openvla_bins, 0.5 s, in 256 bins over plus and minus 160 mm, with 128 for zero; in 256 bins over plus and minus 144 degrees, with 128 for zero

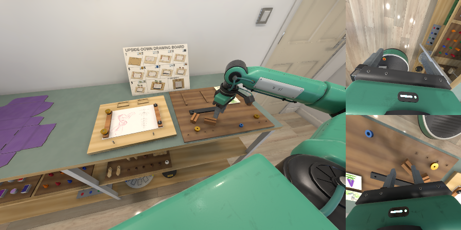R 228 -10 571, 0 70 71, -74 48 -47, 44. L -612 438 190, 1 69 72, -21 -70 68, 110. Base. Head -23 46. Camera 487, 0 -70 -72

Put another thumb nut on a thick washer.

223 119 140 128 124 124 102 128 128 128 128 128 128 255 128 128 128 128 128
